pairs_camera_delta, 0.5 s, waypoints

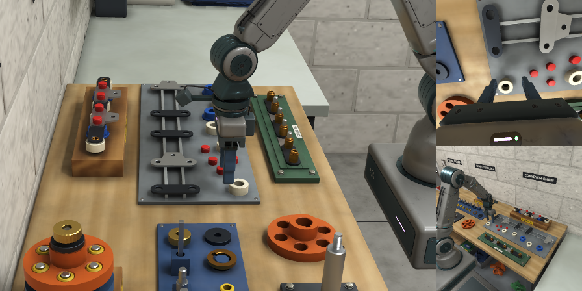R 17 45 1387, -5 89 45, -8 -45 89, 54. Base. Camera 698, 5 -89 -44

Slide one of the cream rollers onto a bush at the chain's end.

position x=+24 y=+8 z=-6 | base forward=+0 left=+0 turn_left=+0.0
